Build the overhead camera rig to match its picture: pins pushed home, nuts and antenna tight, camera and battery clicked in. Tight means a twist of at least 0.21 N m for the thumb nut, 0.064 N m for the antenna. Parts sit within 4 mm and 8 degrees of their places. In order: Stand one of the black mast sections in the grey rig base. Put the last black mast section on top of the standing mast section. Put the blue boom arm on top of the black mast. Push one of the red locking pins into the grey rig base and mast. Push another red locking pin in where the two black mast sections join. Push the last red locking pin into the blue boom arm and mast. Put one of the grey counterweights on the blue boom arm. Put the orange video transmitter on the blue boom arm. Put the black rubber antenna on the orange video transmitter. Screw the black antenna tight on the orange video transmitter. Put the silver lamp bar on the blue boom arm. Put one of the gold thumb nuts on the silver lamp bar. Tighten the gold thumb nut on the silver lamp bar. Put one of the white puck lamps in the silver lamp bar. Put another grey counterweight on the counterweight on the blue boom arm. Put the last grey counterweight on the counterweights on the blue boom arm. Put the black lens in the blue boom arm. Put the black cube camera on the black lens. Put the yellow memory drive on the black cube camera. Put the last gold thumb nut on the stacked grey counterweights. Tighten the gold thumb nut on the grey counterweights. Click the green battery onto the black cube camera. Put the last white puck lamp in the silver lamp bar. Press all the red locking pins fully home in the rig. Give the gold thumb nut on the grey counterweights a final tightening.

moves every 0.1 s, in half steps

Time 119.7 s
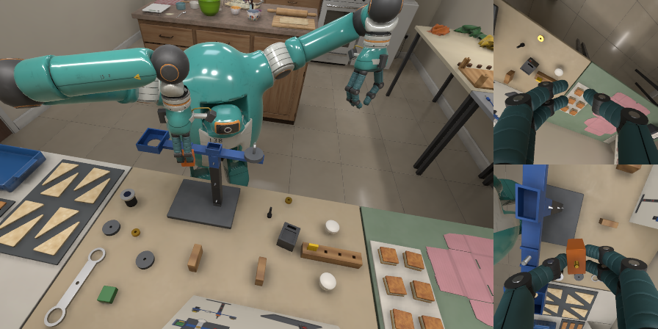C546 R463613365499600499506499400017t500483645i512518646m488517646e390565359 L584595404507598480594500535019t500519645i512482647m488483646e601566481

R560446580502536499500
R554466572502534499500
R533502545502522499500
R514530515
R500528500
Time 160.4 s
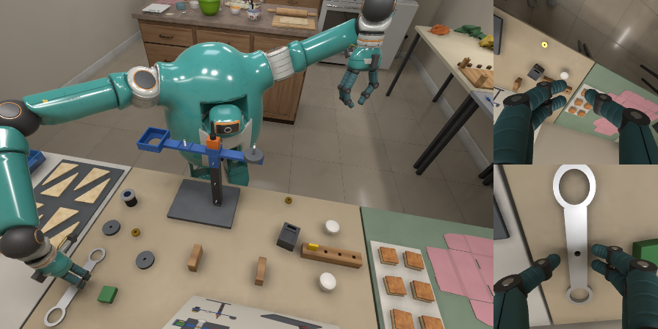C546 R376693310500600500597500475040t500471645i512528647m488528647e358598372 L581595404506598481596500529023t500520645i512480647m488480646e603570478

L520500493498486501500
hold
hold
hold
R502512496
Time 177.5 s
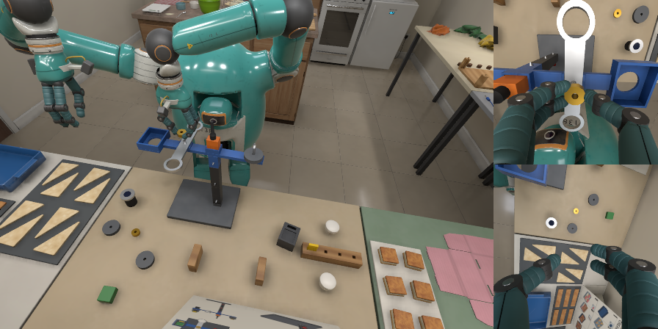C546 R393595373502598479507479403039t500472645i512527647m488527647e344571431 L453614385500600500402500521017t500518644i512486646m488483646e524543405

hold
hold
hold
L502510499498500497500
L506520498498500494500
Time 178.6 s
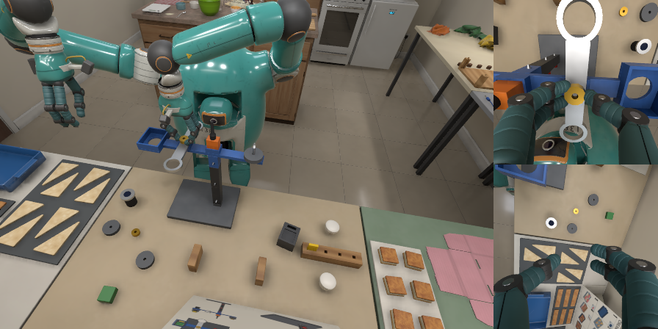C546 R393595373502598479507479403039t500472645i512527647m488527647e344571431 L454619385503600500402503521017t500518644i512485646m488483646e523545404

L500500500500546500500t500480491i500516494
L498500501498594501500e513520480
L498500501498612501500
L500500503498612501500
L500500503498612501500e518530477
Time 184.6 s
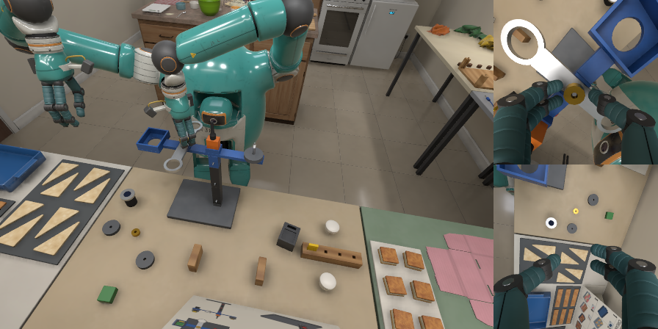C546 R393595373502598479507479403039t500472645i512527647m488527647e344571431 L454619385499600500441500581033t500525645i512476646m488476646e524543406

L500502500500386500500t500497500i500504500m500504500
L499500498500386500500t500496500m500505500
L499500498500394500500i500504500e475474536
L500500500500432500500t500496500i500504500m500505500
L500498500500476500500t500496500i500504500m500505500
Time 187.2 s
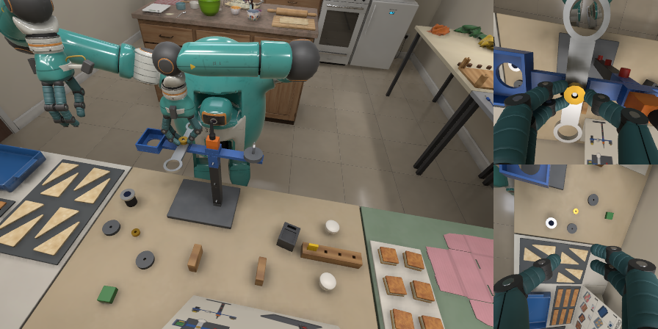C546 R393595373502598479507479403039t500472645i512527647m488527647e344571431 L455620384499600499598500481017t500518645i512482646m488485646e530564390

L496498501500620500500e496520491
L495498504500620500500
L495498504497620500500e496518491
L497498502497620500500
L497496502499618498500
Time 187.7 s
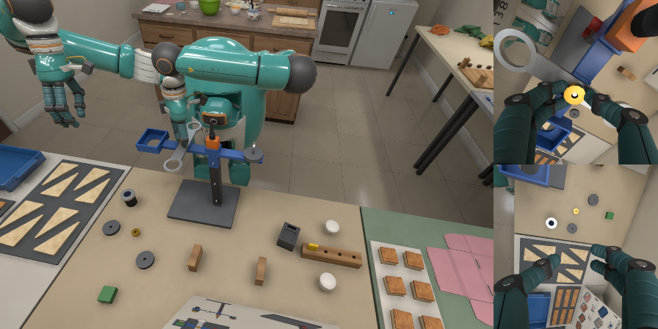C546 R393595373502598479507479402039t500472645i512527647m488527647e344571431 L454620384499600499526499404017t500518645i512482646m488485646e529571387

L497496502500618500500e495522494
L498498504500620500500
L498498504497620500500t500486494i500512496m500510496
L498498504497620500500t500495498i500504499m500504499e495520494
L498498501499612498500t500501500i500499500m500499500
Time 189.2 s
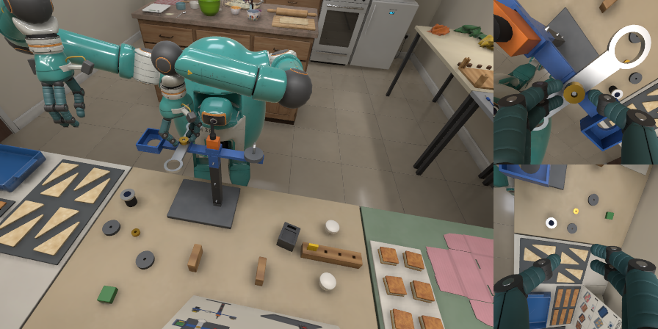C546 R393595373502598479507479403039t500472645i512527647m488527647e344571431 L454620384499600499428499430032t500525645i512476647m488476646e528577385

L502498499503382500500
L502500499501382502500e506474508
L503500500500382500500
L503500500502380499500e504468512
L501500502502380499500
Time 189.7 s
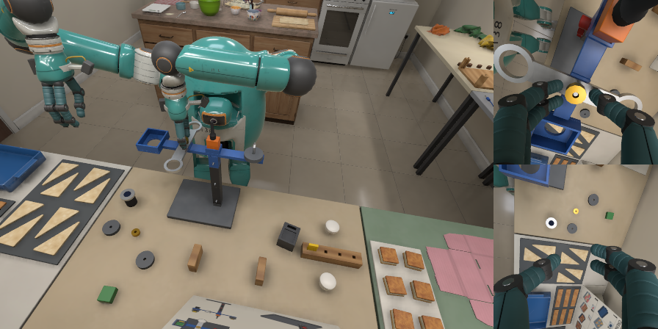C546 R393595373502598479507479403039t500472645i512527647m488527647e344571431 L455620384500600500529500404033t500526646i512476647m488476646e529570387

L500500500500380500500
L502500499500380500500e505470514
L501500502501380502500
L501500502500380500500e500466517
L501500502500382500500
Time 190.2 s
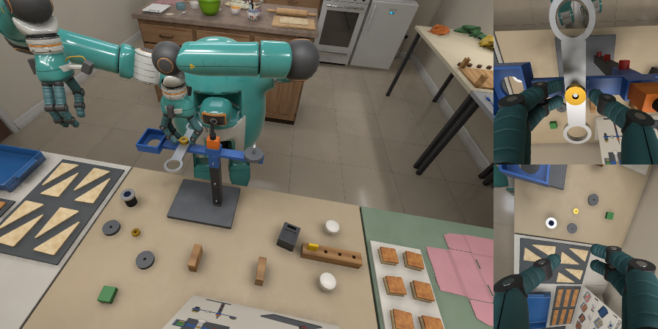C546 R393595373502598479507479403039t500472645i512527647m488527647e344571431 L455620384500600500599500484033t500526646i512476647m488476646e530562391

L501498502500382500500e497466520
L500500503500382500500
L498500501500382500500e494466522
L498502501501382502500
L500500500500382500500e490462527
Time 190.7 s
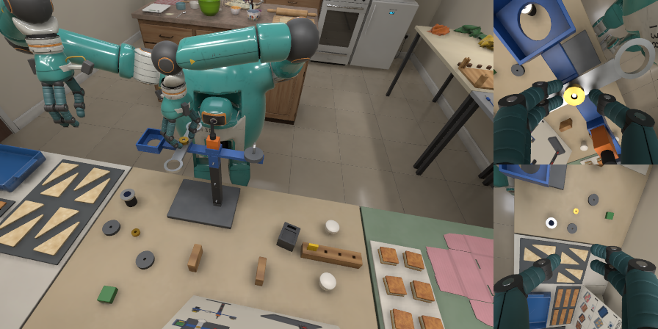C546 R393595373502598479507479403039t500472645i512527647m488527647e344571431 L454620385500600500559500581033t500526646i512476647m488476646e528553396

L501500502500380500500
L498498501500380500500e487464530
L498500501500380500500
L499500498500382500500e483464535
L500502500500382500500
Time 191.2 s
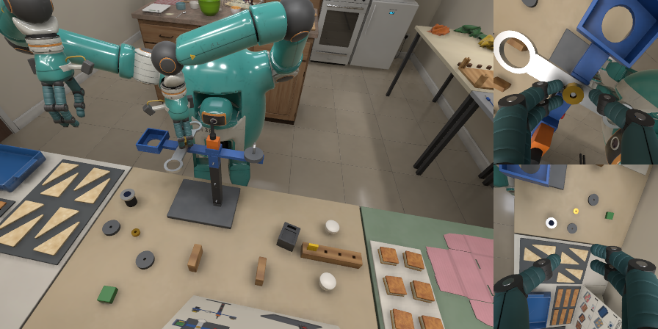C546 R393595373502598479507479403039t500472645i512527647m488527647e344571431 L454620385500600500454500589033t500526646i512476647m488476646e524543405

L500500500500382500500t500495500i500504500m500503500e475468536
L500500500502382499500t500494500i500505500m500504500
L499498498500390500500t500494500i500505500e473472538
L500500500499430498500t500494500i500505500m500504501
L500500500499474498500t500494500i500505500m500504501
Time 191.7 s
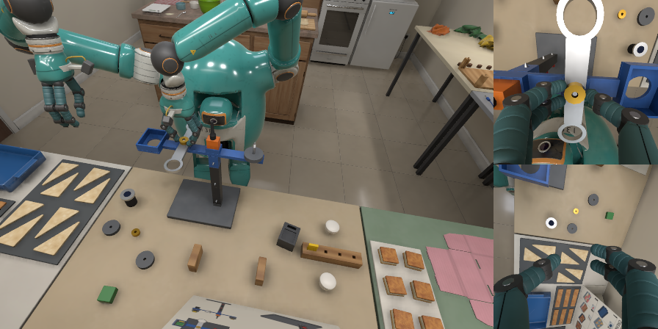C546 R393595373502598479507479403039t500472645i512527647m488527647e344571431 L454620385500600500401500514023t500520646i512480647m488480646e518536414

L500500500500496500500t500500499i500501500m500505500
Lm500506499
Li500500499m500506499
Lt500499500m500506500
L500500500500508500500t500492498i500507498m500504499
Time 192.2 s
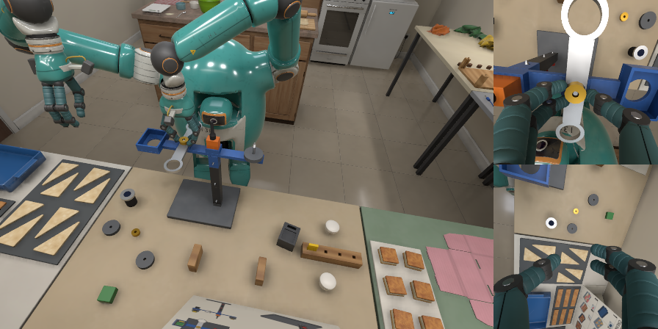C546 R393595373502598479507479403039t500472645i512527647m488527647e344571431 L454620385500600500401500512021t500521645i512481647m488485647e518536414

Re500500500 L500500500500550500500t500485494i500512496m500508496e522524466
L499500498500594500500t500486495i500511497
L500500497501614502500t500487495i500512496m500509496
L500498497501618502500t500485494i500514495m500511496e525534464
L500498500501618502500t500483493i500516495m500512495
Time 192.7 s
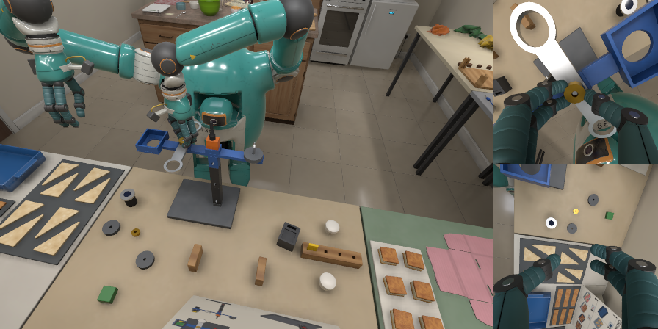C546 R393595373502598479507479403039t500472645i512527647m488527647e344571431 L455620384500600500439500579017t500518645i512482646m488486646e525544404

L497498500498620501500t500481492i500517494m500514494e516532471
L497500500500620500500t500481491i500518493
L499498498500620500500e510534473
L497498500501618502500
L497498500501620502500e508534477
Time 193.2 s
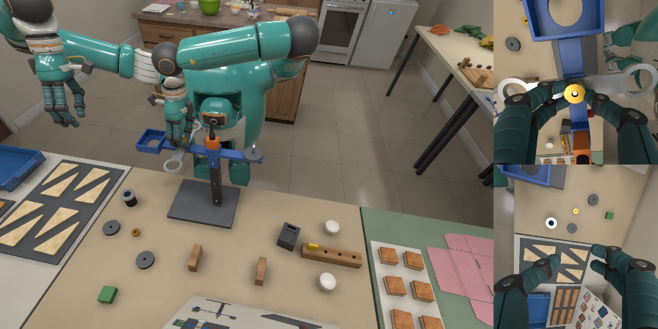C546 R393595373502598479507479403039t500472645i512527647m488527647e344571431 L455620384500600500544500590016t500517645i512482646m488486646e528554396

L494498499500618500500
L494496499500618500500
L496498501500620500500e500532483
L496498501500620500500
L495496504500620500500
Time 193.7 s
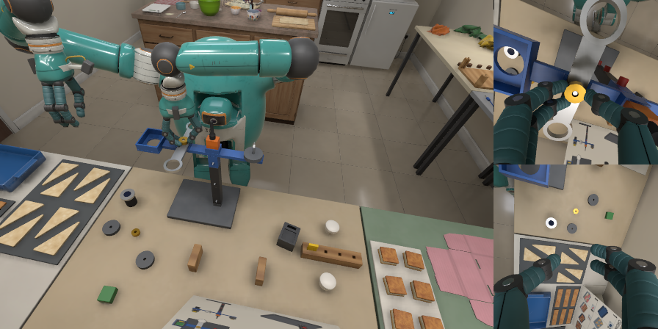C546 R393595373502598479507479403039t500472645i512527647m488527647e344570431 L454620383500600499600500502016t500518645i512482646m488487646e529563391

L495498504500620500500e496522488
L496498501500620500500e495512494
L497498502500620500500
L497498502500620500500e496524491
L497498502500620500500
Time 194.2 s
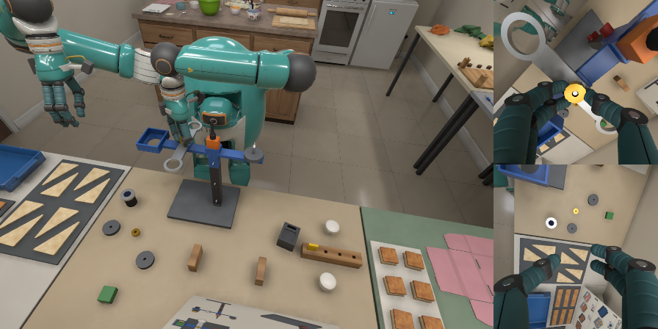C546 R393595373502598479507479403039t500472645i512527647m488527647e344571431 L454620384500600500545500411016t500518645i512482646m488487646e529570388

L498496501498618501500
L498498501498620501500e496524491
L500498503499618498500
L500498503499618498500t500485494i500514495m500510496
L498498501500620500500t500495499i500505499m500503499e495520494
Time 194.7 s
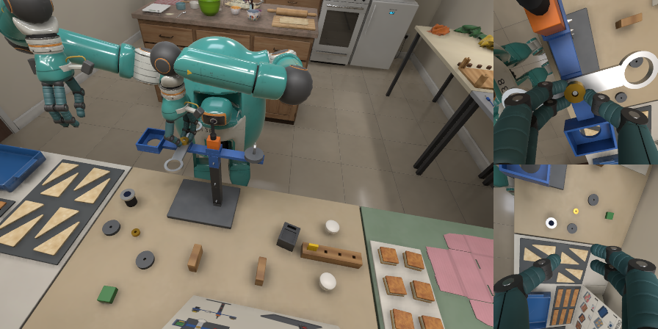C546 R393595373502598479507479403039t500472645i512527647m488527647e344571431 L454620384500600500441500419016t500518645i512482646m488487646e528577385

L498498501498612501500t500501500i500499500m500499500
L500498500498570501500t500502500i500498500m500498500
L500498500500526500500t500503500i500497500m500497500
Lt500504500i500497500m500496500
Lt500505500i500496499m500491500
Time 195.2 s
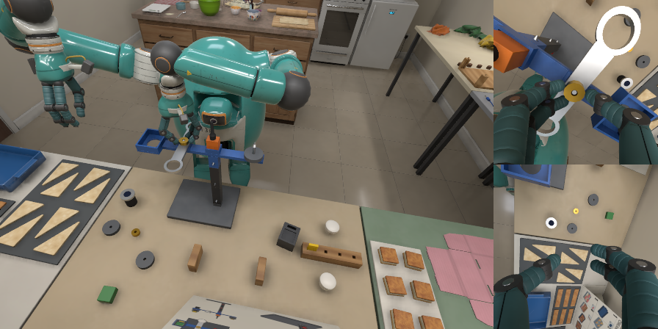C546 R393595373502598479507479403039t500472645i512527647m488527647e344571431 L454620384500600500408500461024t500521645i512478647m488483646e527579384

hold
Li500499500
L500500500500492500500m500498500
L500502500500452500500
L502502499500406500500e505480506
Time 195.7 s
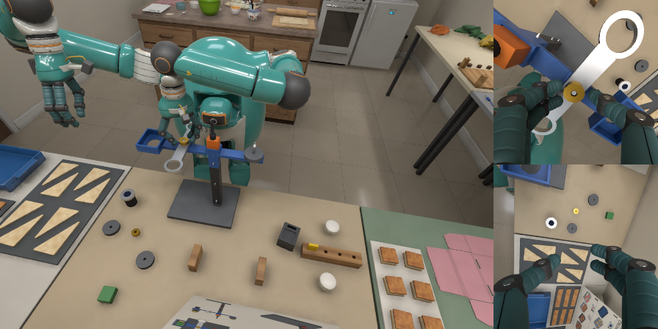C546 R393595373502598479507479403039t500472645i512527647m488527647e344571431 L454620384500600500415500448032t500525645i512475647m488476646e527579384

L502500499500384500500
L502500499500382500500
L502502499501380502500e505476506
L502500499501380502500
L502500499502382499500e506470511
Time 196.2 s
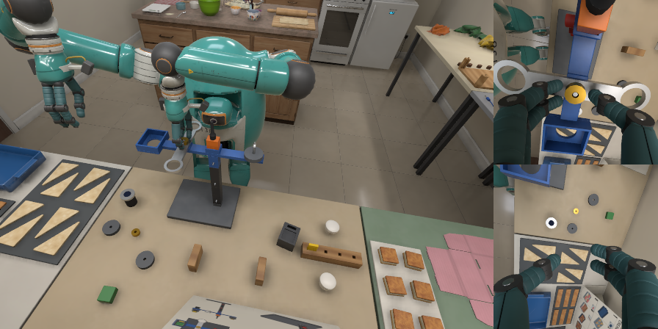C546 R393595373502598479507479402039t500472645i512527647m488527647e344571431 L454620384500600499507499400032t500525645i512476647m488476646e529572386

L501500502502380499500
L501498502500380500500
L501500502500382500500e505470514
L503500500500380500500
L501500502500380500500e502466516
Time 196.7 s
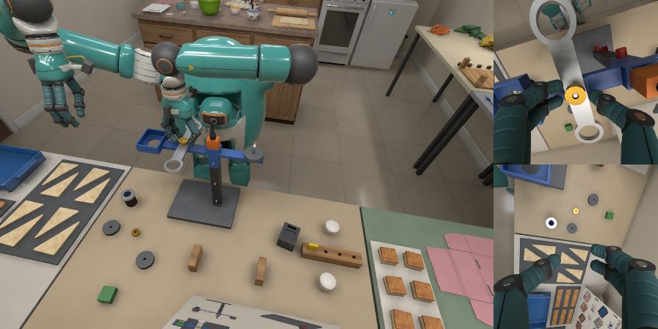C546 R393595373502598479507479403039t500472645i512527647m488527647e344571431 L455620384500600499592500462032t500525645i512476647m488476646e529564390

L501502502501382502500
L501500502500382500500e499468518
R500498500 L500498500500380500500
L498498501500380500500e492462523
L498502501500380500500
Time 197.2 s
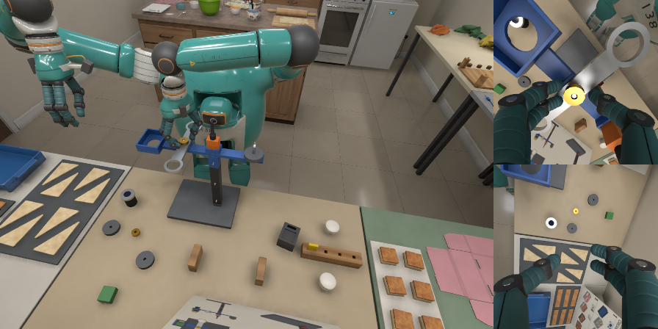C546 R393595373502598479507479403039t500472645i512527647m488527647e344571431 L455620384500600500576500565032t500525645i512476647m488476646e529556395

L498500501500380500500e491464524
L498498501500382500500
L500500503500382500500e487464530
L498500501500382500500
L500500500500380500500e481464534
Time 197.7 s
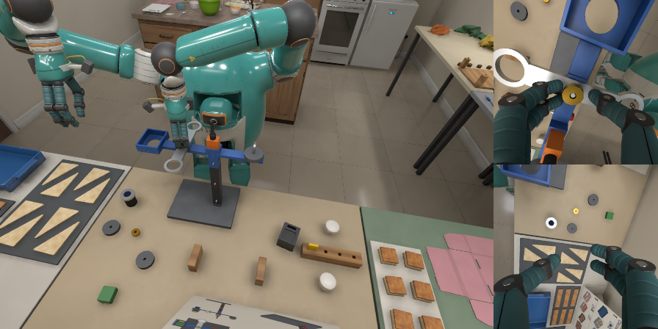C546 R393595373502598479507479403039t500472645i512527647m488527647e344571431 L454620385500600500475500597032t500525645i512476647m488476646e525546402

L499502498500380500500
L499500498500380500500t500496500i500505500m500504500
L500502500500380500500t500495500e476468538
L502500499499390498500i500505500m500505500
L500500500499430498500t500495500i500505500m500505500
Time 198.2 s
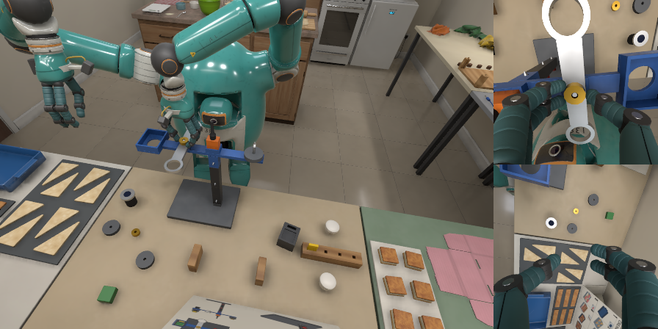C546 R393595373502598479507479402039t500472645i512527647m488527647e344571431 L454620384500600500403500523024t500521645i512480647m488479646e519538412

Lt500495500i500506500m500504500
Lt500501500i500501500m500505500
Lt500501500m500505500
Lm500505500
Lt500490497i500508497m500504498
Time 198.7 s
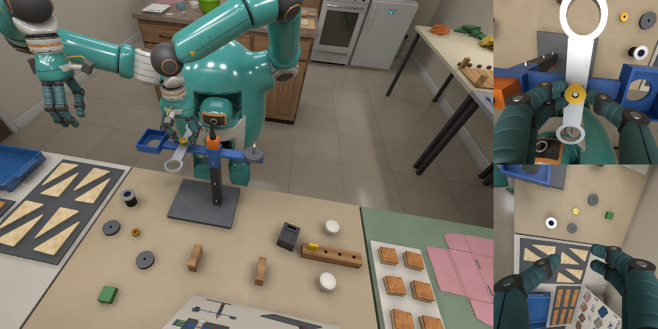C546 R393595373502598479507479403039t500472645i512527647m488527647e344571431 L454620384500600499401500512021t500521646i512481647m488485647e519537413

L500500500500508500500t500484494i500513495m500508496
L500500500501548502500t500483493i500514495m500509495e518522471
L500498500501594502500t500485494m500510496
L500498497500616500500m500509497
L499500498500620500500t500485494i500515495m500510496
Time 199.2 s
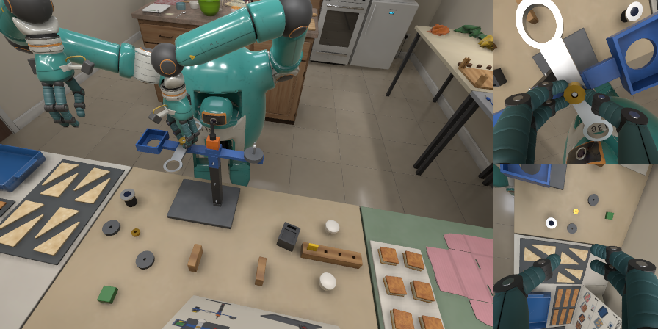C546 R394595373502598479507479403039t500472645i512527647m488527647e344570431 L454620384500600500431501572017t500518645i512482647m488485646e523543405

L497498500501620502500t500483493i500516495m500511496
L499498498501618502500t500481492i500517494m500513495e516532471
L499498498500620503500t500480491i500519493m500514494
L497498500500620500500
L497496500500620500500e506534475
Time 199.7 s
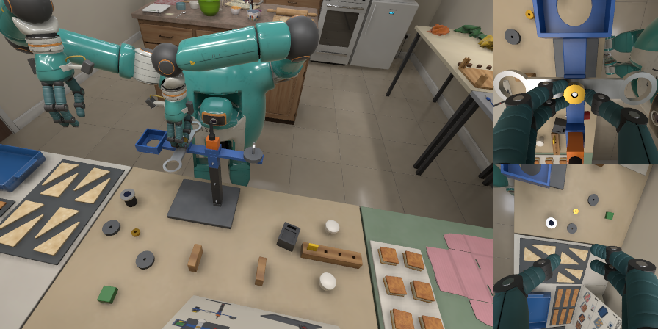C546 R393595373502598479507479403039t500472645i512527647m488527647e344571431 L455620384500600499534500594017t500518645i512482647m488485646e528553396

L496498501500620500500
L496498501500620500500e503532480
L496496501500620500500
L496496501500620500500e501530484
L494498502500620500500
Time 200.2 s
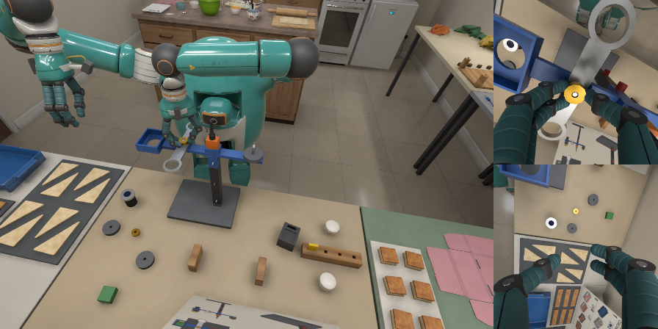C546 R393595373502598479507479403039t500472645i512527647m488527647e344571431 L455621383500600499599500512017t500518645i512483647m488486646e529562391

L494496502500620500500
L497496502500616500500e496518491
L497498502500616500500e496510495
L497498502500620500500
L497498502500620500500
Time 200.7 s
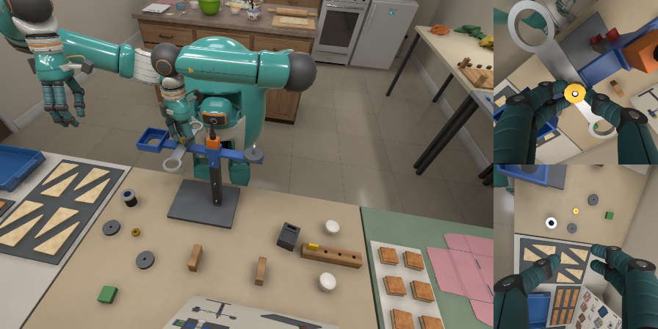C546 R393595373502598479507479403039t500472645i512527647m488527647e344571431 L454621384500600500556500417016t500518645i512482647m488487645e529569388

L498498501499620498500e494524492
L498498501499620498500
L498498501498620501500
L498500501500620500500m500511496e497522492
L498498501497620500500t500483493i500515494m500509496
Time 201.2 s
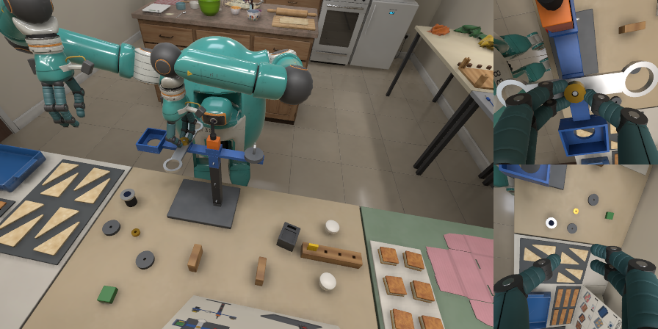C546 R393595373502598479507479403039t500472645i512527647m488527647e344570431 L454620384500600500451500413016t500518645i512482647m488486645e528576385

L498498501498620501500t500494498i500506498m500504499
L500500500500616500500t500501500i500499500m500499500
L500500500500576500500t500502500i500498500m500498500
Lt500503500i500498500m500497500
L500500500500506500500t500504500i500497500m500496500
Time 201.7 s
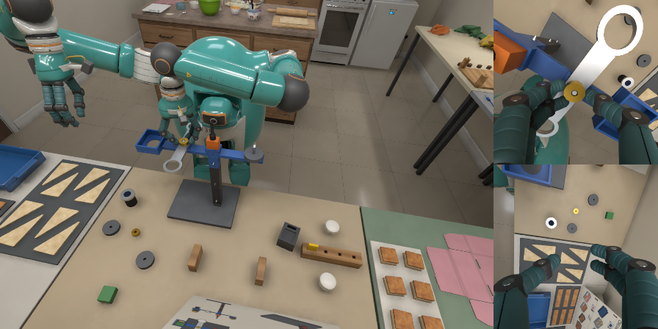C546 R393595373502598479507479403039t500472645i512527647m488527647e344571431 L454620384500600500407500462022t500520645i512478647m488484646e527581384

Lt500506500i500495499m500493500e501492502
Lt500504500i500497499m500493500
hold
L500500500500494500500t500501500m500497501
L502498499500454500500
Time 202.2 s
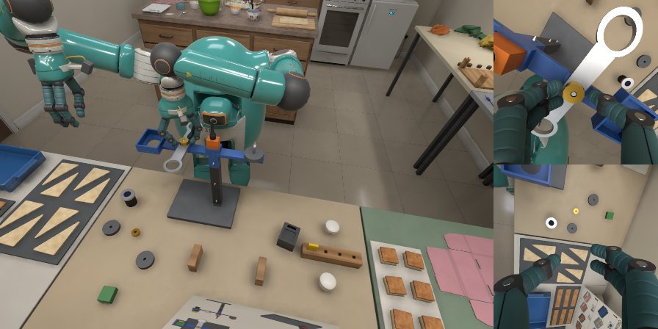C546 R393595373502598479507479403039t500472645i512527647m488527647e344571431 L454620384500600500409500458033t500525645i512475647m488476646e527580384

L502498499500408500500
L502500499500386500500e506476505
L502500499500382500500
L502500499500380500500
L502498499500380500500e507472510
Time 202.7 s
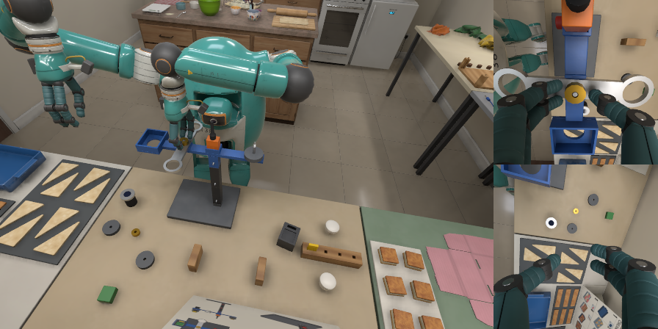C546 R393595373502598479507479403039t500472645i512527647m488527647e344571431 L454620384500600500492500400033t500526645i512475646m488476647e528575385

L502498499501380502500
L503498500501380502500e507470512
L501502502500380500500
L501500502500380500500
L501502502501380502500e502470513
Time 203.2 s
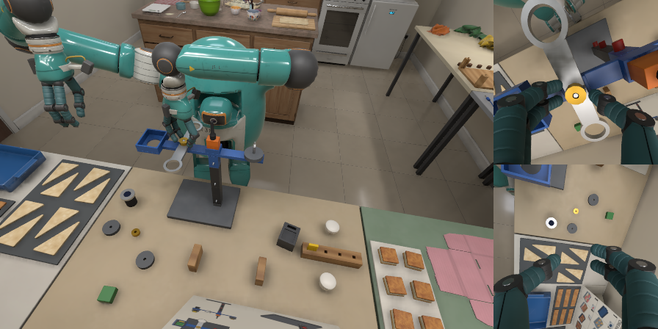C546 R393595373502598479507479403039t500472645i512527647m488527647e344570431 L455620384500600499586500449033t500526645i512475646m488476647e530567389

L501500502501380502500
L501498502501380502500e499466516
L501500502501380502500
L500500500502380499500e497466520
L498498501502380499500
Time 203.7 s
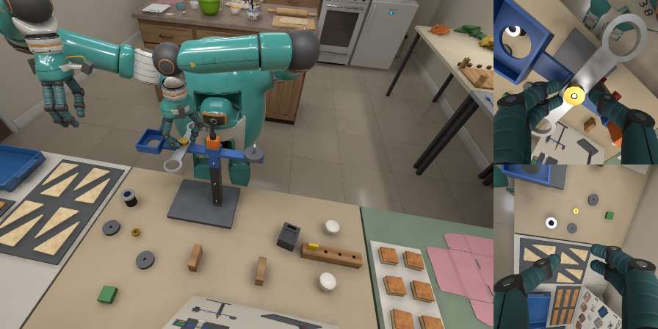C546 R393595373502598479507479403039t500472645i512527647m488527647e344571431 L455620384500600499583500555033t500526645i512475646m488476647e530558393

L498500501500380500500e492464523
L500502503501382502500
L498500501500380500500e492464526
L500500500500380500500
L498500501500380500500e484462532
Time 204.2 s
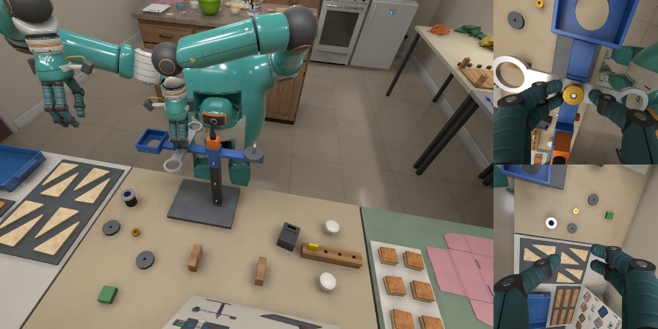C546 R393595373502598479507479403039t500472645i512527647m488527647e344571431 L454620384500600499488500599033t500526645i512475646m488476647e527549399

L498500501500380500500
L499500498500380500500
L500502497500382500500t500497500i500503500m500504500e478468534
L499500498500382500500t500495500i500505500m500505500
L500498500500386500500m500505500
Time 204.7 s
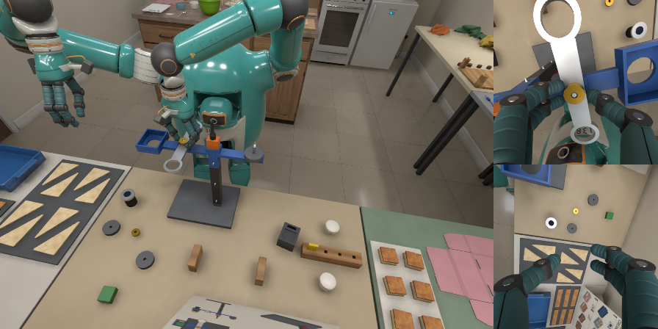C546 R393595373502598479507479403039t500472645i512527647m488527647e344571431 L454620384500600499406500533027t500522645i512478646m488479647e521540408

L500500500500424500500t500495500i500505500m500505500e482480526
L500500500500470500500t500495500i500505500m500505500
Lt500495500i500505500m500505500
Lt500499500i500501500m500501500
Lt500492497i500506498m500506498
Lt500484493i500512495m500512495
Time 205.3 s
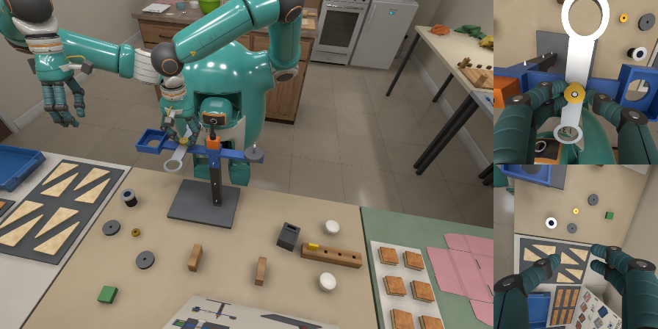C546 R393595373502598479507479403039t500472645i512527647m488527647e344571431 L454620384499600499401499511020t500519646i512481647m488483647e519537412

L500502500500506500500t500478490i500517493m500517493
L500500500500546500500
L500500500500592500500i500517494
L502500499500614500500t500484493i500513495m500510496e524530465
L500498497500618500500t500486495i500512496
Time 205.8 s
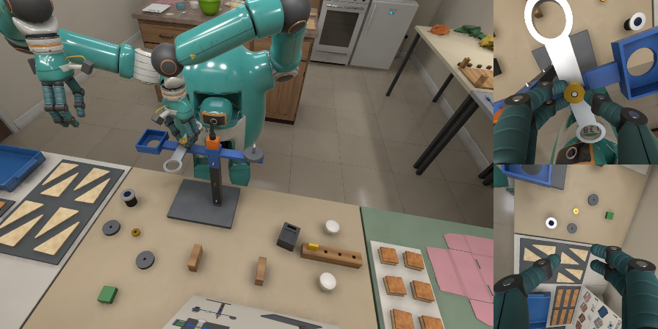C546 R393595373502598479507479403039t500472645i512527647m488527647e344571431 L454620384500600499422500562017t500517645i512482646m488485646e523542406

L499498498500618500500t500484493i500514495m500511496e519532468
L497500500501620502500t500485494i500513495m500511496
L498498501500620503500t500482493i500515495m500512496e514534469
L497498500498620501500t500480492i500517494m500514495
L497498500500620500500t500480491m500515494e508534474
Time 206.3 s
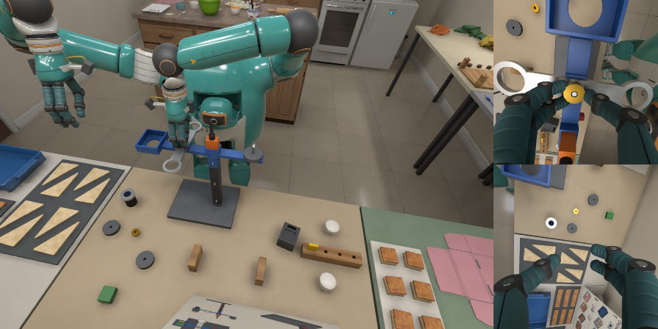C546 R393595373502598479507479403039t500472645i512527647m488527647e344571431 L455621384500600499520501598017t500517645i512482647m488485646e528551398

L497496500500622500500i500518493
L497496500500622500500e506534478
L496498501500620500500
L496498501500620500500e502530483
L496498501500620500500
